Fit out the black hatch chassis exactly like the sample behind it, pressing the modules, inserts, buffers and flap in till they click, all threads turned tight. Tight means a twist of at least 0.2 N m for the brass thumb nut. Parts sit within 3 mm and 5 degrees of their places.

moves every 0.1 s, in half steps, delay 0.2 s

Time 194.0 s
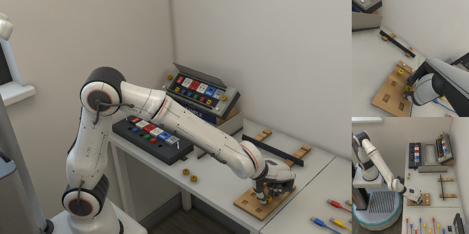C531 R556723484505600505573493568004t521547677i523584679m509562605r486557593l470556584e445606460

R497496500t502518495i503482494m500500495r500500496l501501497
R499482502m500500495r500501496l501501497
R497466503m500500496r500501496l500501497
R483452514m500500496r500501496l500500497
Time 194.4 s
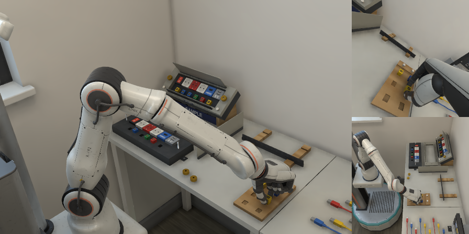C531 R556722484505600504573493568003t521548677i523584679m509562597r486558587l470557578e444606460

R465446531m500500496r500501496l500501497
R440446554m500500496r499501496l500501497
R421456572500498500500
R409466583m500501498r499502498l500501498
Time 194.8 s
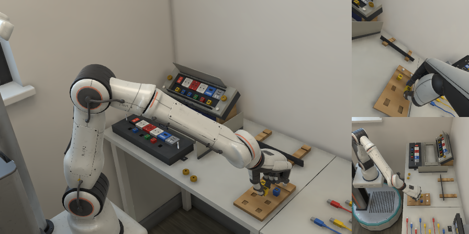C531 R549711491505600504573493568003t521548677i523584679m510562592r486559582l470559574e433603461

R405474584
R405482584m500502498r500502499
R405486587
R407490586
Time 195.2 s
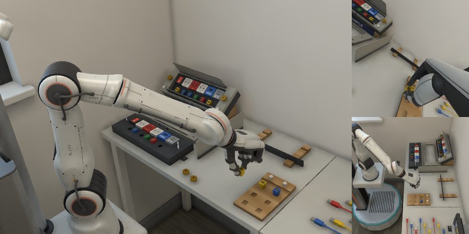C531 R528705509506600504573493568004t521548677i523584679m510563590r486560580l469560573e412601461

R408494584
R409496583
R415498580503498503500
R416498578
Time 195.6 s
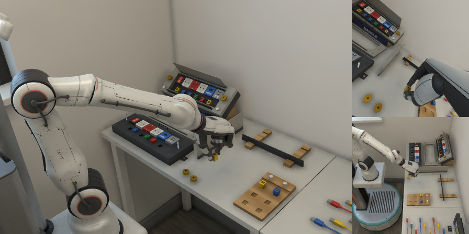C531 R510704525506600503573493568004t521548677i523584679m510564589r486561580l469560573e400603452

R421500572502498504500
R420500574
R419500575
R417500577
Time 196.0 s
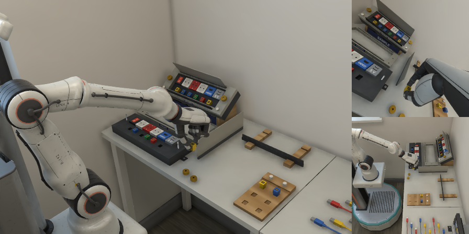C531 R492704541506600504572493569004t521548677i523584679m510564589r486561580l469560573e400604444

R412500583502498501500
R409500586
R409500586
R409502586
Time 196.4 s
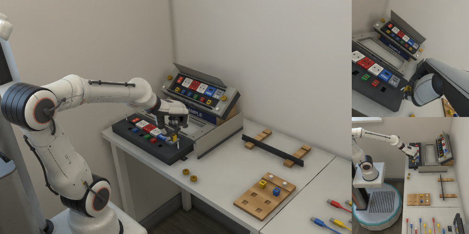C531 R471703561507600504572492569004t521548677i523584679m510564589r486561580l469560573e409603444

R405502587
R405502587502498504500
R408506587
R412512583
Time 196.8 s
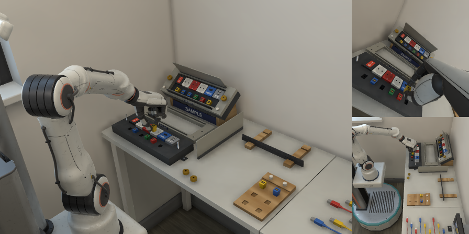C531 R450703580507600504572492569004t521548677i523584679m510564589r486561580l469560573e416601456

R424518569
R440520557
R459520538
R475520523
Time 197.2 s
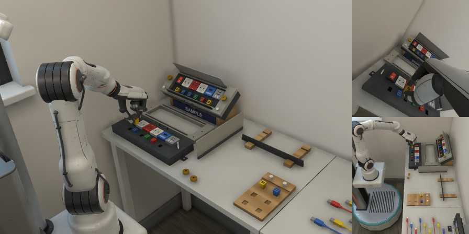C531 R434706595506600504571492570004t521548677i523584679m510564589r486561580l469560573e416602473

R488518511
R496516505
hold
hold
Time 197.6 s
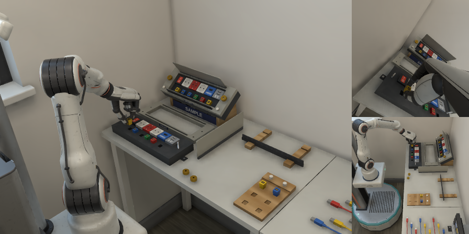C531 R429711600506600505571493570004t521548677i523584679m510564589r486561580l469560573e415603478

R501498498
hold
hold
hold
R501498496
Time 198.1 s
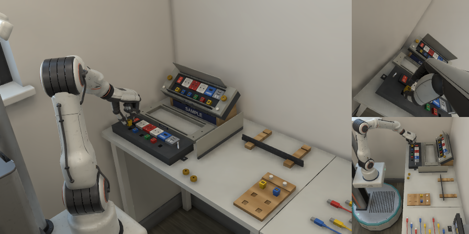C531 R429712600505600505571493570004t521548677i523584679m510564589r486561580l469560573e415603478

R502498494
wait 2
R501500498
R501506493513504501500
R502512486528508501500
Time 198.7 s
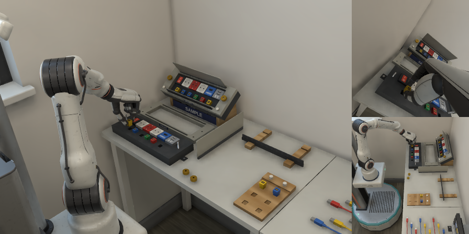C531 R429712599505600505571493570004t521548677i523584679m510564589r486561580l469560573e415603478

R502514483536510502500
R500516484533508502500
R498514490520504501500
R498510496
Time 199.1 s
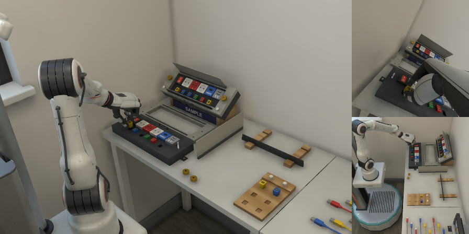C531 R430714598505597525575480563004t521548677i523584679m510564589r486561580l469560573e415602472

R501504493502502501500
R502502489499502502500
R503498497486500501500
R502500510470500501500
